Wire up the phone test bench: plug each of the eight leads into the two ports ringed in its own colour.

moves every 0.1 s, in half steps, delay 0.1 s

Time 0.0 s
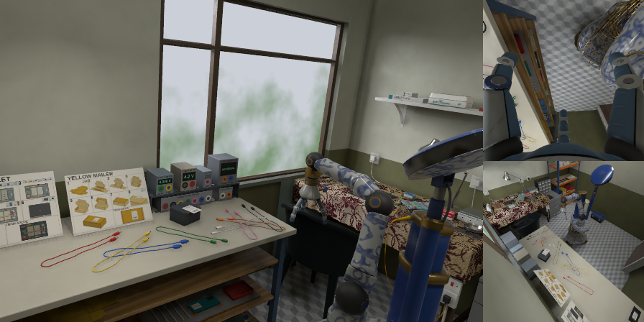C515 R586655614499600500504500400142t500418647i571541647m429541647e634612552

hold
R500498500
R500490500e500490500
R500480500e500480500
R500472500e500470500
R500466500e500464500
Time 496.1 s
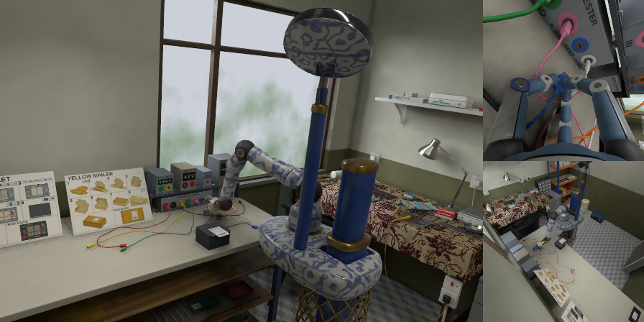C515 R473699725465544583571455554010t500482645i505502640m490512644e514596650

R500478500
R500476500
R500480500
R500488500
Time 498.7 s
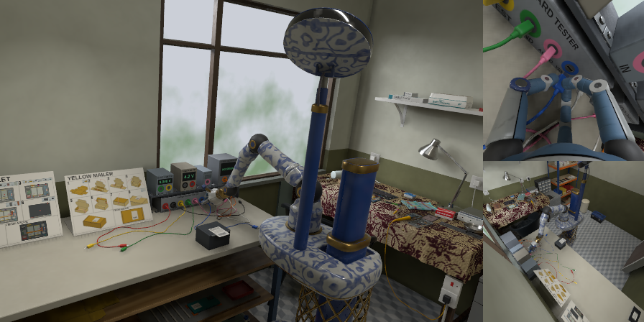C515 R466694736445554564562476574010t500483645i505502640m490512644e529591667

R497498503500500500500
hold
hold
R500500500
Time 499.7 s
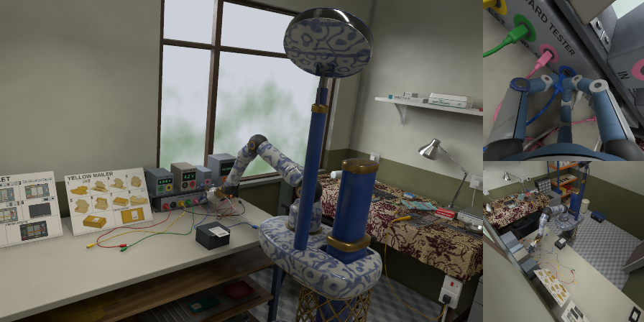C515 R464694738446554564563476573010t500483645i505502640m490512644e529592666

R496498507
R496498504
R496500504
R496500504
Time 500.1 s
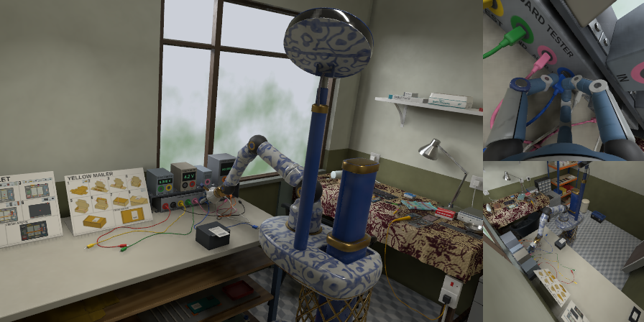C515 R463694739446554564563476573009t500482645i504502639m490511644e528592667

R496500504
hold
hold
R497500506500496500500t500516493i493496496m516486489
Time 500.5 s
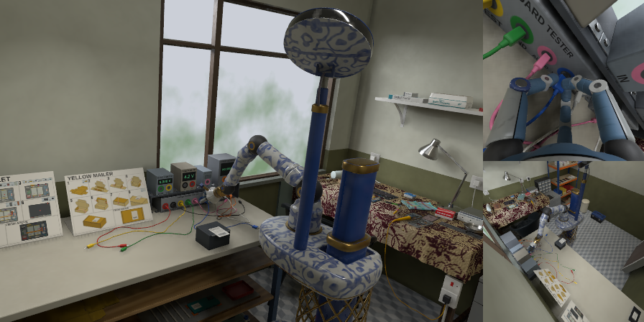C515 R463694739446554564563476573009t500482645i504502639m490511644e528593667

R497500508500494500500t500517492i492496495m517485488
R496500510501494501500
R494500508501494501500
hold
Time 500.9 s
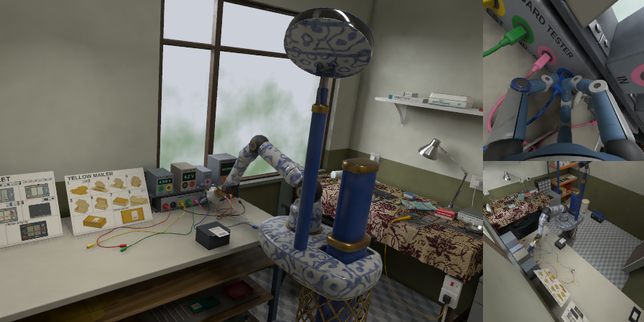C515 R463693740444554562561475576008t500483645i504502639m490511644e530593668

hold
R493502507500504500500
R493502507500510500500
R492500506500514500500
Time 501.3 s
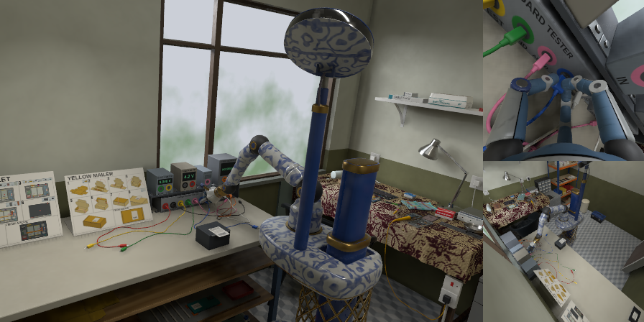C515 R463693740444554562561476576008t500483645i504502639m490511644e530593669

R492500506503514500500
hold
R496502507500500500500
R497502508500494500500
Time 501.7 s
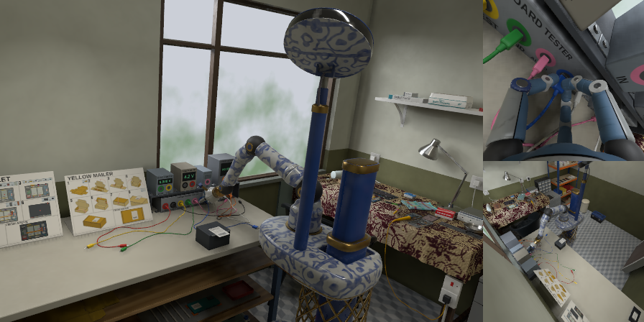C515 R462693740449554567566475571008t500483645i504502639m490511644e526593664

R497500508501492501500
Ri493495496m518485487
hold
hold
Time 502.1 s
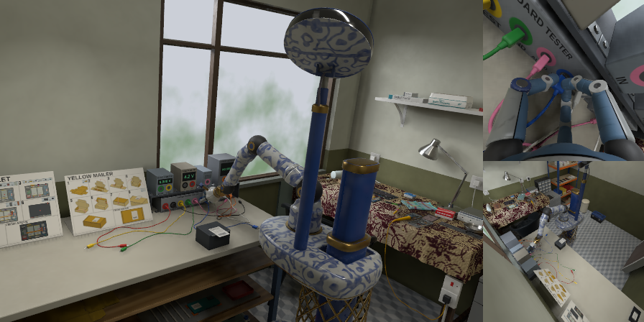C515 R462693740446554565563475573008t500483645i504502639m490511644e528593666

R494502508t500521488i488493492m522482482
Rt500522487i487492491m523482481
R494502508m524481481
R493502510
